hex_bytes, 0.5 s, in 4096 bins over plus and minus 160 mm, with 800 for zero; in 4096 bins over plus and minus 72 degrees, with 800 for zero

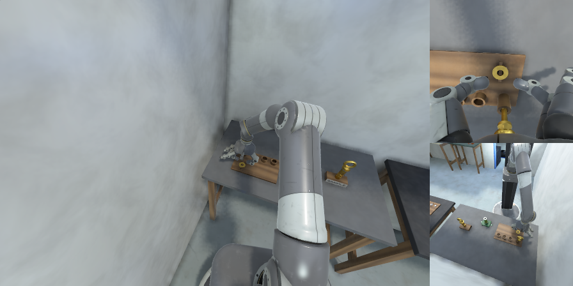R 168 846 642, 0 100 0, -93 0 38, 46, tips 0 -36 158, 30 125 157, 0 34 161, -30 124 157. Base. Camera 906, 0 73 68, 100 0 0

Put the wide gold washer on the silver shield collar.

8017FC993800800800B14800800800800800800800800800800800800800800800
